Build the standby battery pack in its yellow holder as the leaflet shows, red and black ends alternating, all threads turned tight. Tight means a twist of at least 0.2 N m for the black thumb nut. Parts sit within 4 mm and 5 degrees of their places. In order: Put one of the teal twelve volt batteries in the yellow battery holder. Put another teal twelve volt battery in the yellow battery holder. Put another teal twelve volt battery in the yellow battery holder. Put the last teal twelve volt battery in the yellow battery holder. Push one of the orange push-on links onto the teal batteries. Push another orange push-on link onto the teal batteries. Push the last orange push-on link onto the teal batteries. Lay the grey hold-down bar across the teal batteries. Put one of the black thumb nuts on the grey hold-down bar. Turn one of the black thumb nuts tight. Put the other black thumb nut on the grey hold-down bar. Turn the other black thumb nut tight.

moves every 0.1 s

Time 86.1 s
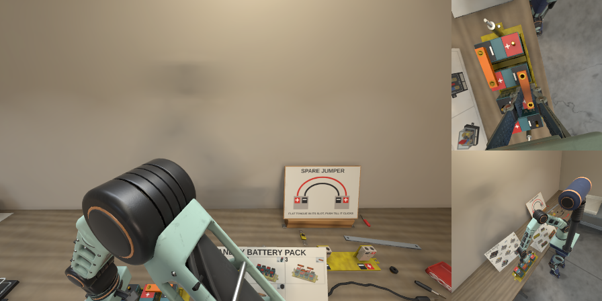C527 R417674299500600500501500400019e474537282

R500506500
R500505500
R500504500
R500505500
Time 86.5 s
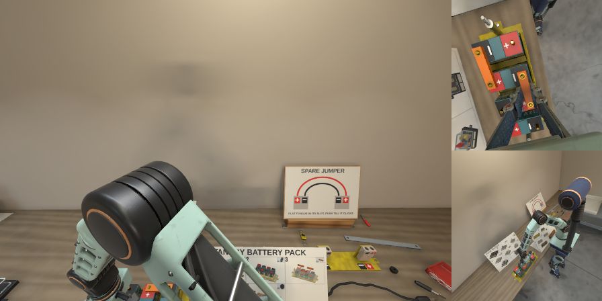C527 R417676299500600500501500400019e472539282

R500505500
R500505500
R500500500
hold
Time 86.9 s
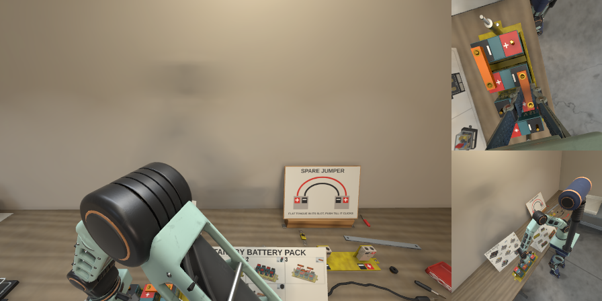C527 R417676299500600500501500400019e472539282

hold
hold
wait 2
R500500500500500500521
hold
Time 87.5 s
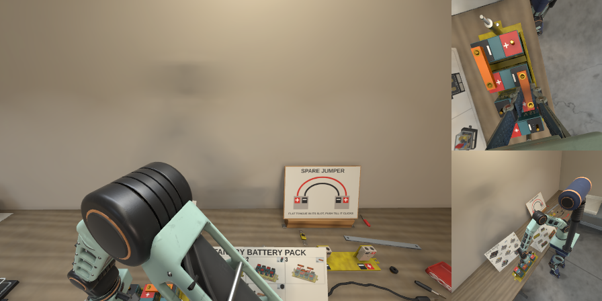C527 R417676299500600500501500400021e472539282

hold
hold
hold
hold
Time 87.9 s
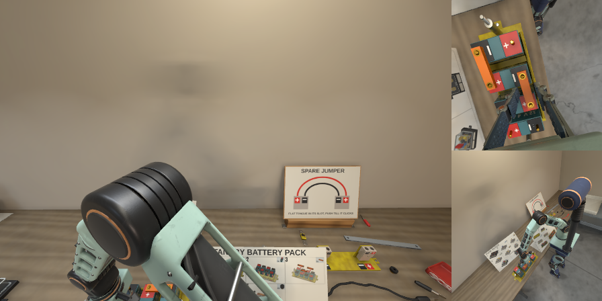C527 R417676299500600500501500400040e472539282

R502494502
R505482506500501500500
R513474513500503500504
R524474523499506499500
